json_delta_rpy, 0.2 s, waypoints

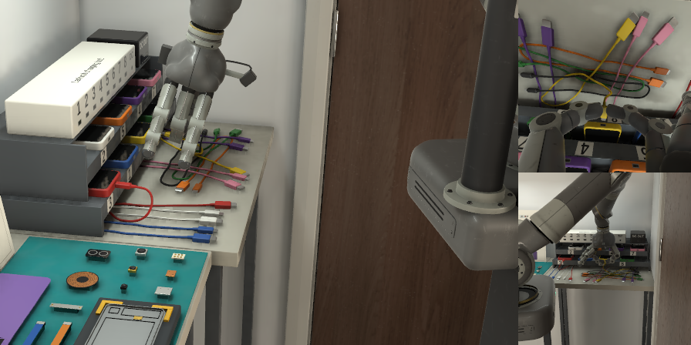R 407 504 907, 8 23 -97, -97 24 -3, 4, tips 0 -15 159, 30 125 157, 0 12 160, -30 125 156. Base. Camera -944 607 1415, 90 -17 -39, -17 -99 4

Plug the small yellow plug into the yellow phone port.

{"arm": {"position": {"x": 3.8, "y": 7.8, "z": -0.5}, "rotation": {"roll": -3.9, "pitch": 0.6, "yaw": 2.3}, "grip": 0.00, "thumb": {"thumb_x": 0.0, "thumb_y": 15.4, "thumb_z": -10.8}, "index": {"index_x": 0.0, "index_y": 0.4, "index_z": -0.3}, "middle": {"middle_x": 0.0, "middle_y": -21.7, "middle_z": -13.7}, "ring": {"ring_x": 0.0, "ring_y": 0.4, "ring_z": -0.3}}, "base": {"forward": 0.0, "left": 0.1, "turn_left": 0.0}}
